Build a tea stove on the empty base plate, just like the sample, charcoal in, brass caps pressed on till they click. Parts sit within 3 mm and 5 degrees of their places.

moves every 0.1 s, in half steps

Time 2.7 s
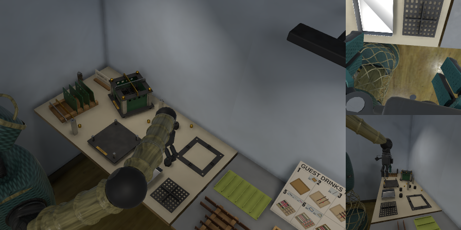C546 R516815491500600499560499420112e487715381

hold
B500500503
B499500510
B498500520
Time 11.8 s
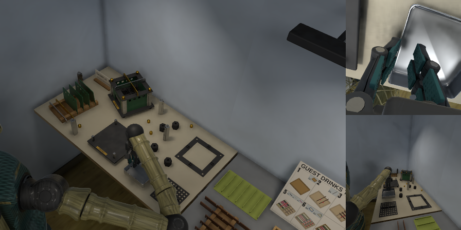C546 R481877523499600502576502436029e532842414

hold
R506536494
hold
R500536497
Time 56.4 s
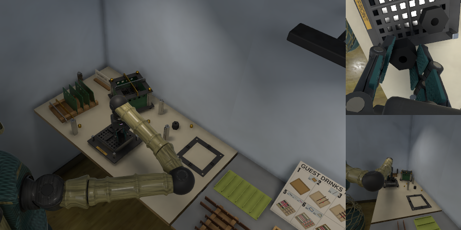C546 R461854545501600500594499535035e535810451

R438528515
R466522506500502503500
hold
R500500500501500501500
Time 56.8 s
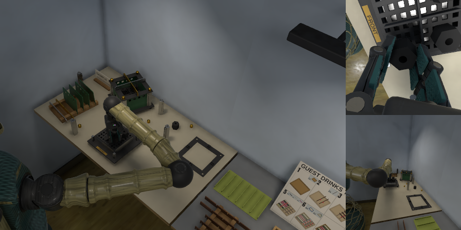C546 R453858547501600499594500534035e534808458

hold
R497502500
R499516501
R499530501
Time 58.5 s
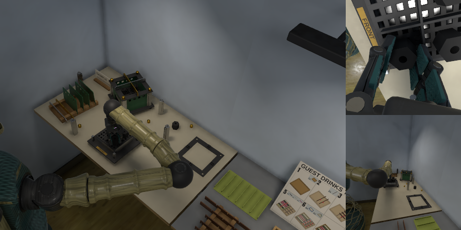C546 R453864548501600500594499534035e534809458

R500500500500500500512
hold
hold
R499498499
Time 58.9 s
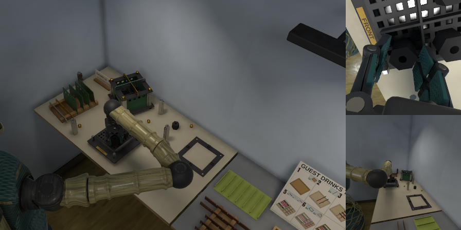C546 R453864548501600500594499534048e534809458

R499484499
R499458499
R517444511500500500512
R549444530
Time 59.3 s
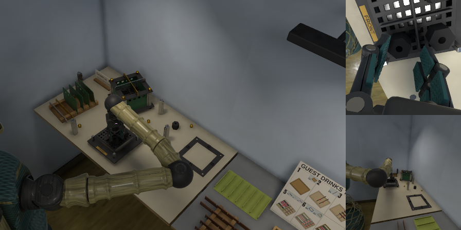C546 R455856548501600500594499534050e534808457

R574454544
R588472550
R593484554
R594490555e500506506
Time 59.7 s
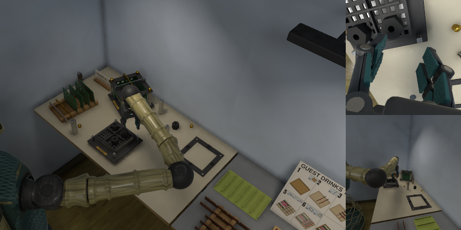C546 R476849561500600499594500534060e534808456

R594496555
R594500555
R594500555
R593502554
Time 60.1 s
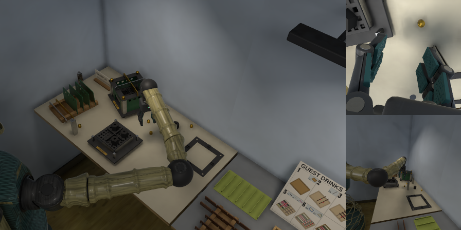C546 R494848572500600499594501534060e534808459

R594506555
R594508555
R593514554
R593520554501498496500e491500538
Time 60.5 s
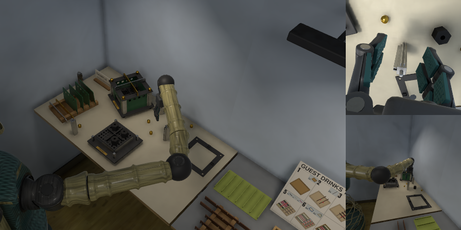C546 R515850584499600499594501534060e532806465

R590528551
R584542548
R567554540
R543566528
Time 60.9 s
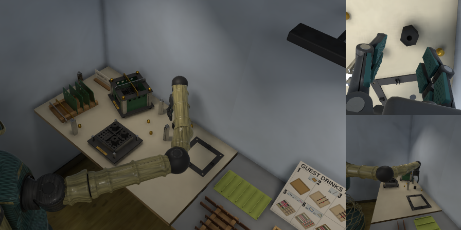C546 R535861595500600499594501535060e530806474

R520554514
R504524504
hold
hold
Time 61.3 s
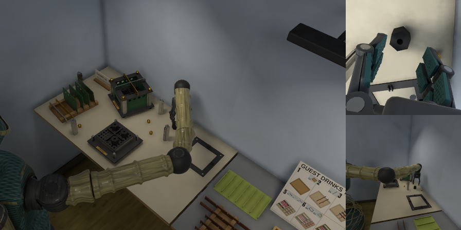C546 R538867597500600500594500535060e529807475

hold
R489496500
hold
R489496500500500500500
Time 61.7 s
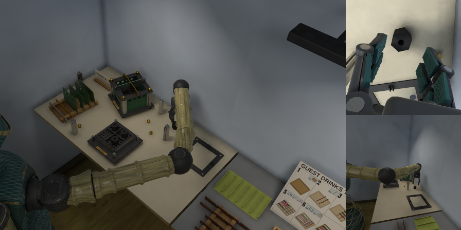C546 R537866597501600500594499535060e529806475

R489498500
R490498499
hold
hold
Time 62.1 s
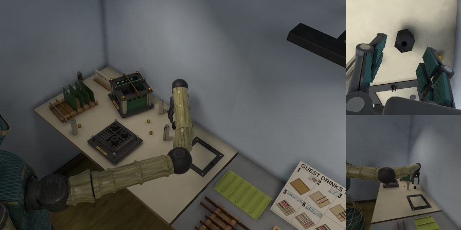C546 R535866597501600500594499535060e529806475

hold
R501540501500496500500
R504572501500494503500
R506572500e500526506
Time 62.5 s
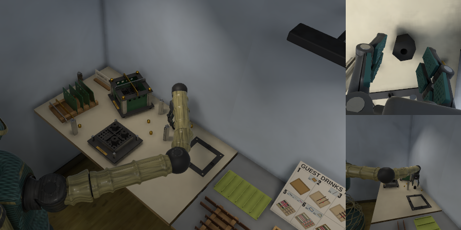C546 R535875597500600499593500537060e529808476

R504550499
R503528497
hold
hold
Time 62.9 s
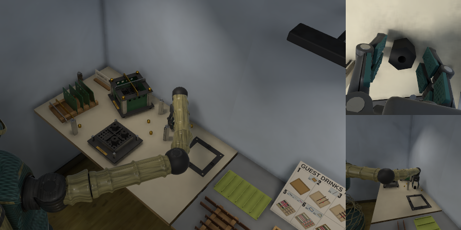C546 R536880597499600500593501537060e529810476

R499500499500500500460
R497498500500500500460
R496498499501500499460
R496498499501500499464
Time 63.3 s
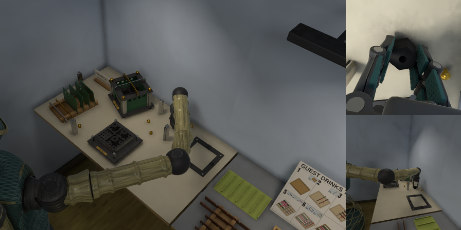C546 R536880597500600500593500537036e529810476

R496498499
hold
hold
hold
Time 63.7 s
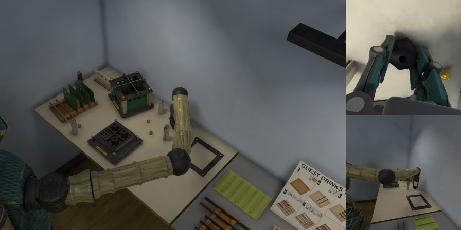C546 R536880597500600500593500537035e529810476

hold
hold
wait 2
R501500499
R504502499
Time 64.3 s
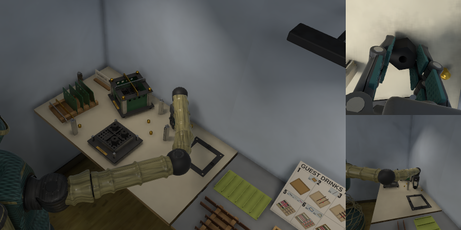C546 R536880597500600500593500537035e529810475

hold
hold
hold
R496472499
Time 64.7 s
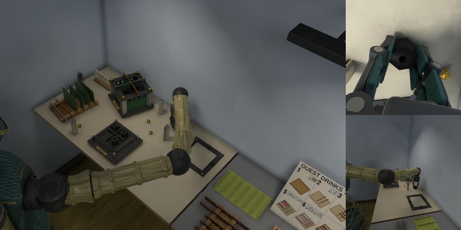C546 R536880597500600500593500537035e529810476

R489442495
R460432484
R430438474
R413446469
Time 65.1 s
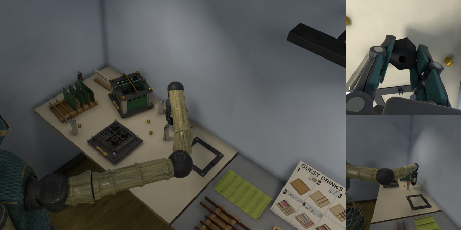C546 R527866593500600501593499537035e531807471

R403456468497500500500
R402464466
R400466465497502503500e505508483
R400470465
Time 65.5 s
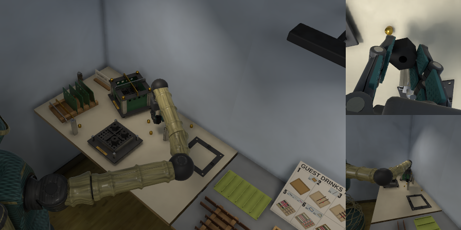C546 R506857585501600500593499536035e532807467

R403474465
R406476465499500501500
R408478463
R408482463499502501500
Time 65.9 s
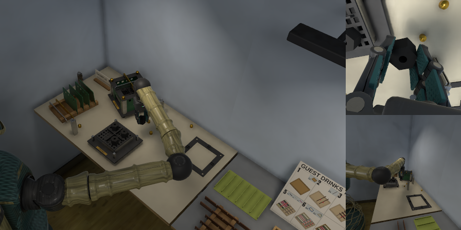C546 R487852577501600500593499536035e532806466

R408484463
R409484465
R409488465e496496516
R402492463499502501500e493498524
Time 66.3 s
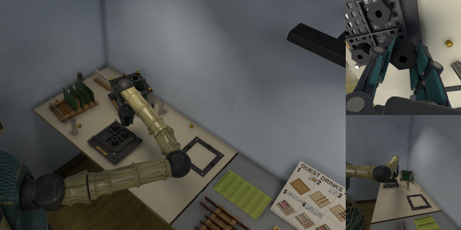C546 R464848568501600500594499535035e531804468

R398496462499502501500
R399508463
R408524466
R432544476
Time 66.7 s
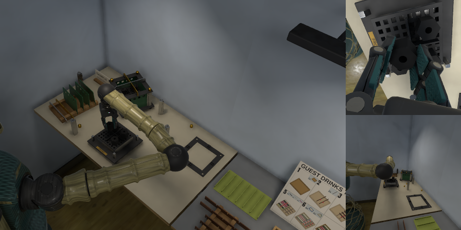C546 R444852560502600500594498534035e529803474

R459556485
R480538492
R493512496
hold
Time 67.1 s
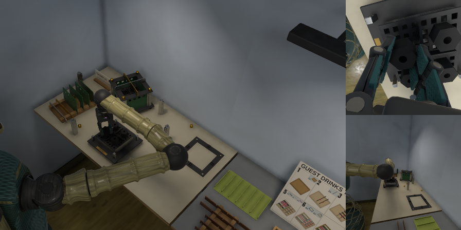C546 R440858559501600500594499534035e529803476

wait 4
R500498500
hold
hold
hold
R494516503500502500500
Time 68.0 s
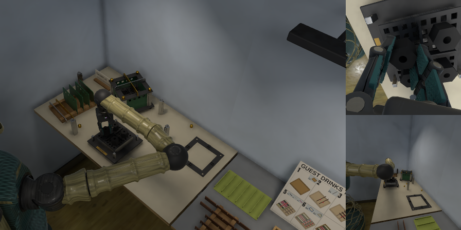C546 R440858559500600500594500534035e529803476

R490530502
R493526502
R497514500
R499506499
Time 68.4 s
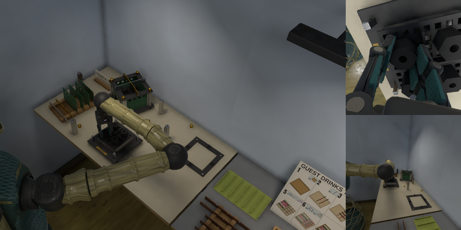C546 R439863559500600500594500534035e528804477

hold
R499500501
hold
hold
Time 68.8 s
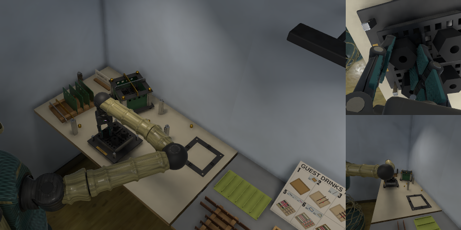C546 R439864559500600500594500534035e528804478

R499500499500500500512
hold
hold
hold
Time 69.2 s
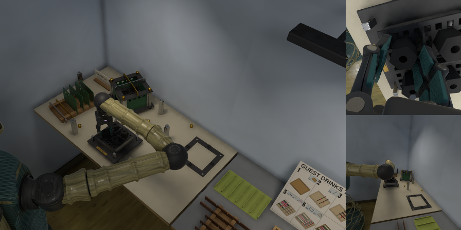C546 R439864559500600500594500534048e528804477

R500496500
R500478500
R493458502500498500512e497496506
R469450509500492500500
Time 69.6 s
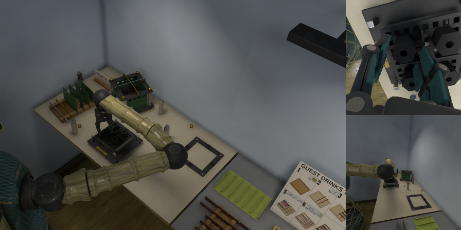C546 R438858560500600500594500535056e528804478

R442452516499484499500
R425460522500478497500
R418468524500476500500
R415474524500476500500e460478576
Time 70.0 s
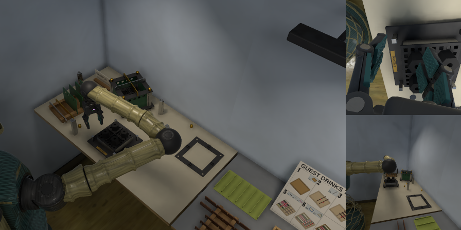C546 R422850564501600500587499550060e521797492

R415478524500476500500e453478577
R413482527500474500500e447476577
R413484527500474500500e449480573
R424496521500478500500e453488563
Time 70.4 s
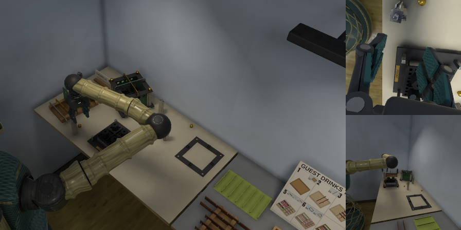C546 R403846570502600499575499566060e509792509

R442506516501484501500e465494544
R469506509500490503500
hold
hold
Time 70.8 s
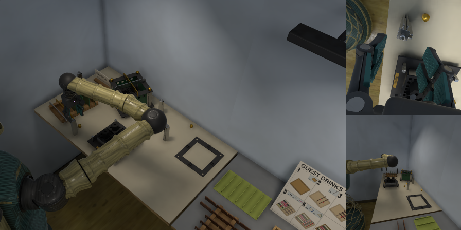C546 R397847571501600499571500570060e504791516

hold
R494526500
R493552499
R497564500e499528507
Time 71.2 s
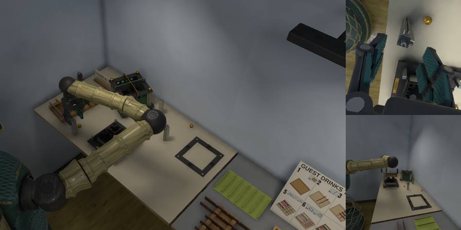C546 R396855571501600499571500570060e504793516

R500560500503500500500e503530503
R501546499e501520501
R500528497e503514500
R499514499500500500500e503510500
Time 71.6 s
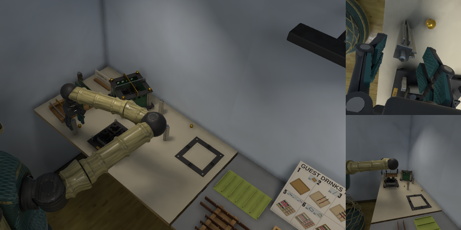C546 R396864571501600500571499570060e505798517

R497504500e497502503
hold
R499498499500500500460
R500498500500500500460
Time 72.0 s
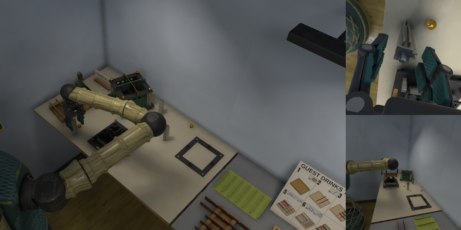C546 R396864571501600500571500570048e504798517

R500498500500500500460
R500500500500500500464
hold
hold
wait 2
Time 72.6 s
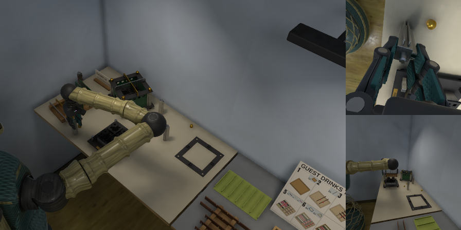C546 R396864571500600500571500570027e505798517

R497470500
R501440499
R518424484500498500500e517474474
R541424467e536484451
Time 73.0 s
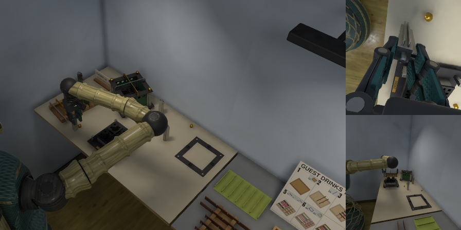C546 R399851569501600500571500571027e506794514

R563436455500498500500e548492433
R574450449500496500500e555500420
R576460445e555506414
R578464442499498499500e552512412
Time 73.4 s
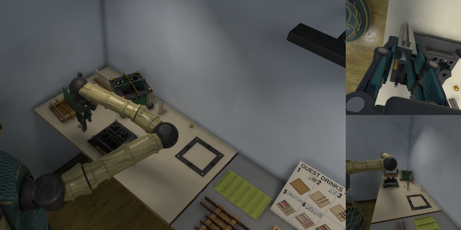C546 R415841558500600501569499572027e517793498

R581468442499496499500
R583472444499496499500
R583476441
R583480441499496499500
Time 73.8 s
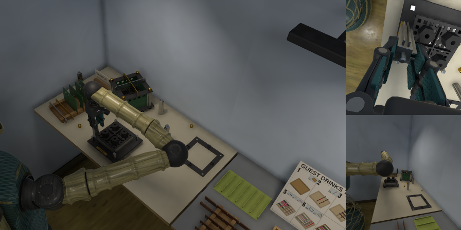C546 R434835545501600500567499574027e528798476

R583484441
R584492439499498499500
R583510441499496499500
R576530445
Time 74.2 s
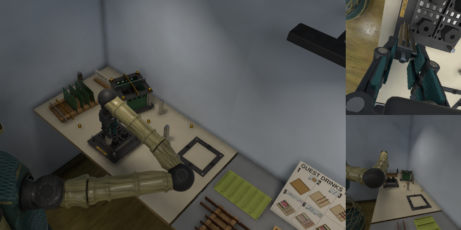C546 R453835533501600500565499576027e535807453

R553548462
R529556478
R511538491499498499500
R501512496500498500500
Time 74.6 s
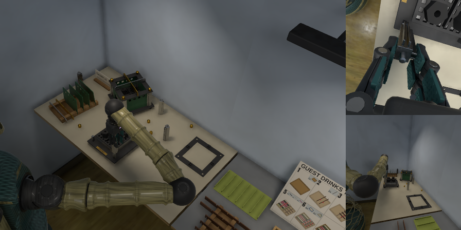C546 R459845529501600499564500576027e536813440

hold
hold
hold
R499498501
R497498503
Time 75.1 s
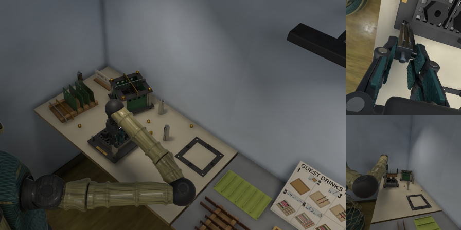C546 R459844529501600500565500576027e536814440

hold
hold
hold
R494502500
R492508500
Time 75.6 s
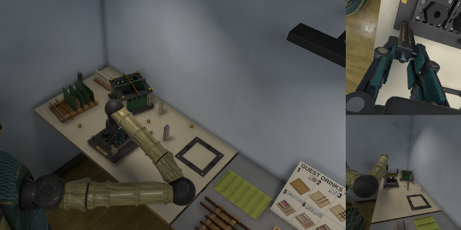C546 R458845529501600500565500576027e536813441

R494510500
R497510500
R499510499
R499510499
